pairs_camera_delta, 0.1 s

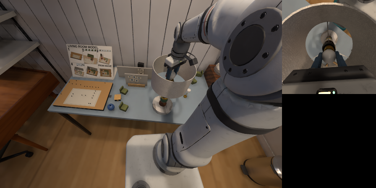R 171 -106 588, 0 59 81, -82 46 -34, 43. Base. Camera 752, 0 -60 -80

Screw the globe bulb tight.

position x=+0 y=+0 z=+0 rotation rx=+0.0 ry=+14.9 rz=+20.4 grip=-14 | base forward=+0 left=+0 turn_left=+0.0
